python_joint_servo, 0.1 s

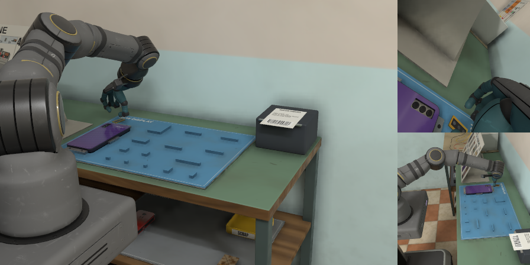R joints -39 73 -52 55 -85 -69 85, 596 259 850, 2 5 -100, 25 97 5, 22, tips 14 16 91, 14 63 91, 5 37 62. Torso joints 535. Base. Camera -392 -516 1278, 82 44 -36, 46 -89 -3
arm.servo_j([-0.675, 1.274, -0.903, 0.966, -1.480, -1.204, 1.485])
arm.gripper.move(0.022)
arm.move_thumb(0.014, 0.016, 0.091)
arm.move_index(0.014, 0.063, 0.091)
arm.move_middle(0.005, 0.037, 0.062)
torso.move(0.535)
base.move(0.000, 0.000, 0.000)

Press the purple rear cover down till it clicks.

arm.servo_j([-0.840, 1.139, -0.944, 1.335, -1.496, -1.292, 1.221])
arm.gripper.move(0.024)
arm.move_thumb(0.013, 0.014, 0.091)
arm.move_index(0.013, 0.064, 0.091)
